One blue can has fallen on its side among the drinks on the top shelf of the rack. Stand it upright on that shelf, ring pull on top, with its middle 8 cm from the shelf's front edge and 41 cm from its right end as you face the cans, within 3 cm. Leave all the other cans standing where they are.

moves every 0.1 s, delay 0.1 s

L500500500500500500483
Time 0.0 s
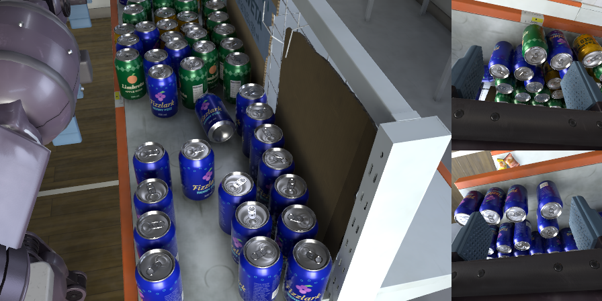C544 R440611380499600500480500598094e445581295 L426613464500600500481500598094e376584534

L505502499500496500500
L513505497499490501500
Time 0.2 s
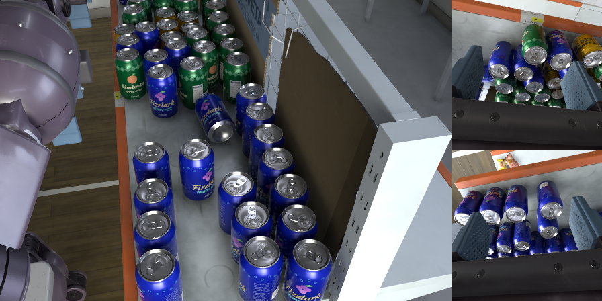C544 R440611380499600500480500598094e445581295 L426613464500600500481500598094e376584534

L524509494498483502500
L532513493498478502500
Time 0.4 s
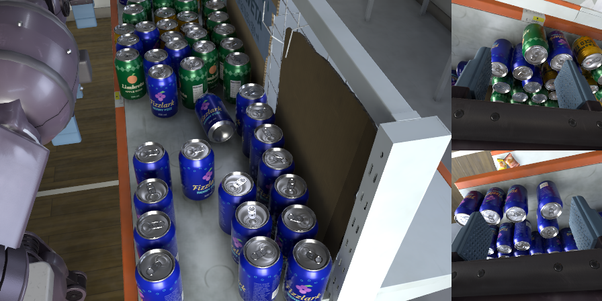C544 R440611380499600500480500598094e445581295 L429614464499600499472501596077e378584533

L536515492498475503500
L537515491498473503500e527498487
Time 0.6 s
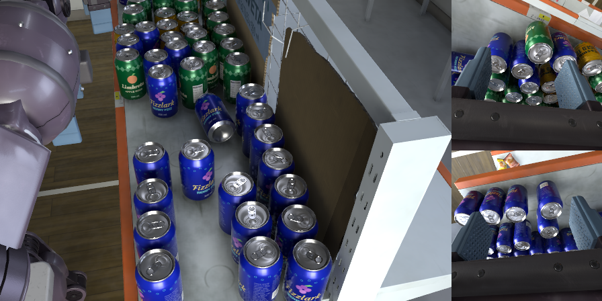C544 R440611380499600500480500598094e445581295 L436617462498600498457501590077e383584532

L537514491498472502500e525498487
L537514491498472502500e524499486
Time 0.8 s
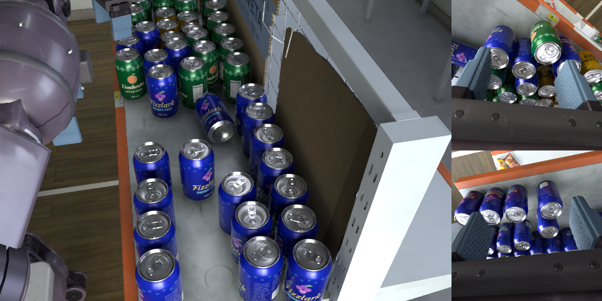C544 R440611381499600500480500598094e445581295 L443620460496600496441501581077e388584529

L538515492498473502500e525502487
L539515492498473502500e524501486
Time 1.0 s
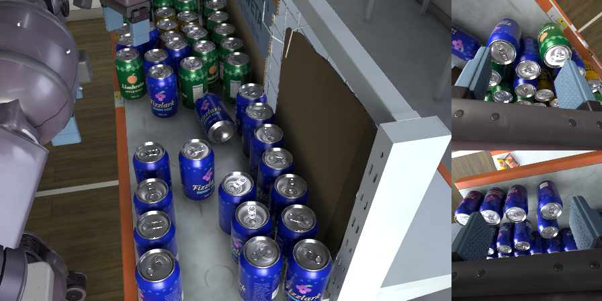C544 R440611380499600500480500598094e445581295 L450622458495600493426501568077e393583527

L538515491497473502500
L537513490497473502500
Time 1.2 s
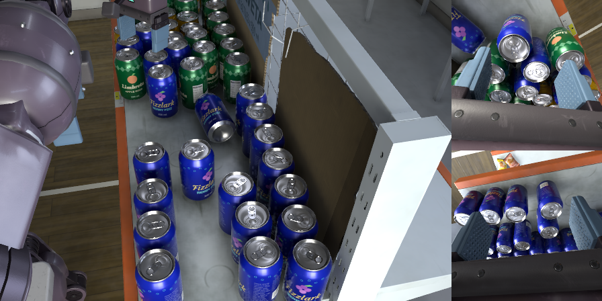C544 R440611381499600500480500598094e445581295 L458626457495599491415500553077e398584524

L538514491498473502500
L539516491498473502500
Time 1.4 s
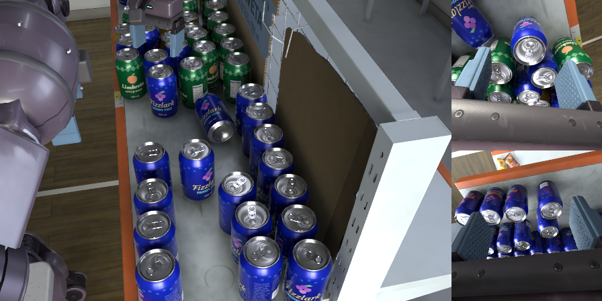C544 R439611380499600500480500598094e445581295 L466628455495599488407500536077e403584520

L538516491498473502500
L537516491497473502500e522503481
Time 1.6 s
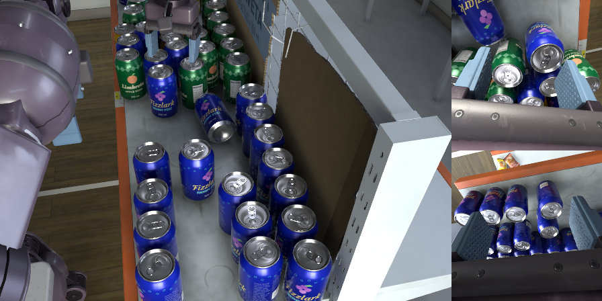C544 R440611380499600500480500598094e445581295 L474632453496599486402498518077e408586517

L536515492497473502500
L535515492498475502500
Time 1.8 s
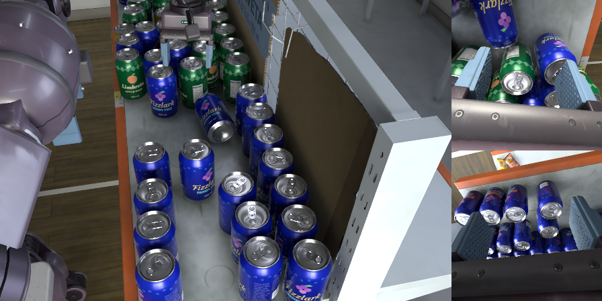C544 R440611381499600500480500598094e445581295 L479634451496599484400497503077e413587513

L530516493498479502500
L524515494499484501500
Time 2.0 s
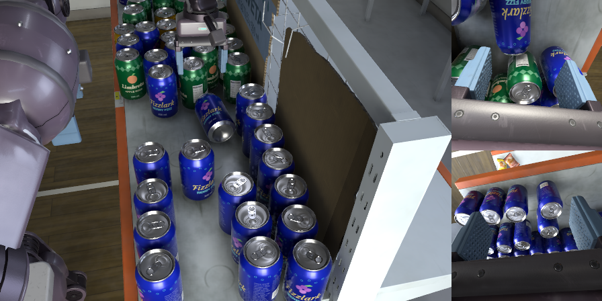C544 R440611380499600500480500598094e445581295 L488638449498598482402494482077e417588509

L514511497499490500500
hold
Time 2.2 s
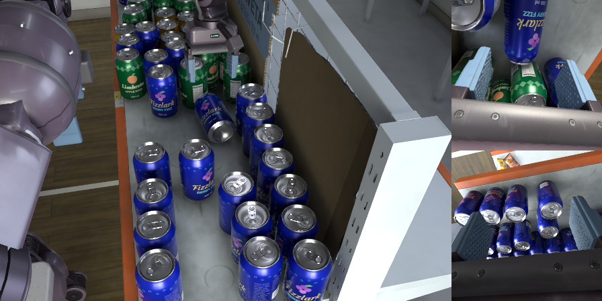C544 R440611381499600500480500598094e445581295 L492641448499598481404493472077e420590507

hold
L500499500500500500500
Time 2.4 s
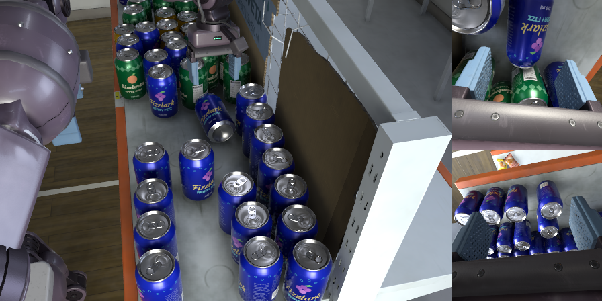C544 R440611380499600500480500598094e445581295 L493641448499598480405493470077e421590506

hold
hold
